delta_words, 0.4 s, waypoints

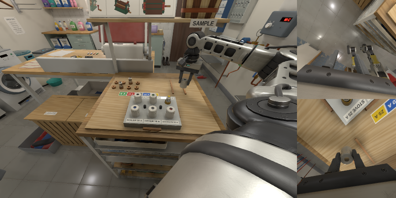R 203 300 488, 1 100 1, -86 0 50, 36. L -354 262 40, 0 100 0, 93 0 37, 50. Base. Head -40 41. Camera 405, 0 66 75, 100 0 0

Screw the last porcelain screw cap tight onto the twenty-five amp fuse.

R left 63 up 23 near 66 tipnear 1 ccw 50 close 5 L right 0 B500500500
